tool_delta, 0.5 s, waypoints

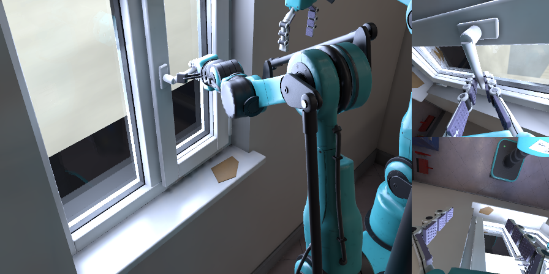R 240 553 1185, 0 100 0, -68 0 -73, 116. L -45 610 1154, -31 38 87, -31 -91 28, 16. Camera 1051, -2 59 81, 100 3 0

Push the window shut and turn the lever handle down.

R500500500500500500500 L502503506500500500484
